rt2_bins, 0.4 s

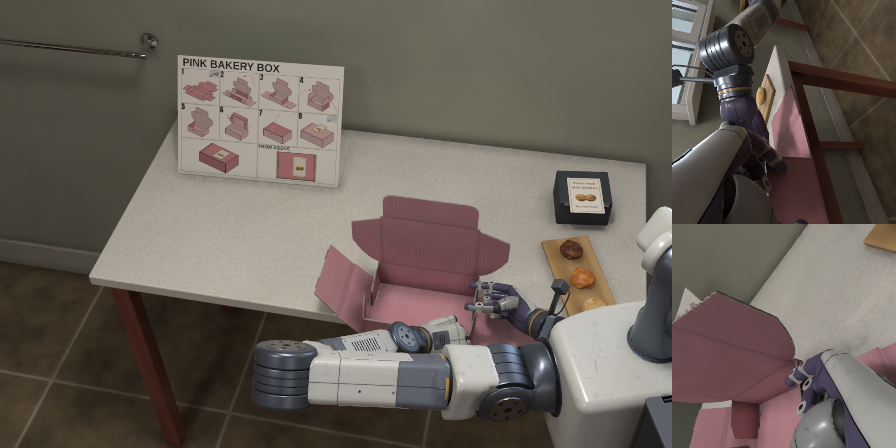R 445 165 93, 33 94 -3, 87 -32 -39, 56, tips 15 -1 124, 15 95 126, 6 44 74, -10 40 66, -21 39 59. L 356 243 60, 61 -8 -79, 5 100 -6, 33, tips 15 -13 124, 15 -80 125, 6 -44 74, -10 -40 66, -21 -39 60. Camera -699 514 1540, 69 -5 -72, -12 -99 -5

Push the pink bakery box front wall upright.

0 128 129 126 123 114 128 97 128 128 128 128 128 128 128 128 128 128 128 128 128 128 128 134 127 129 130 137 129 164 128 128 128 128 128 128 128 128 128 128 128 128 128 128 128
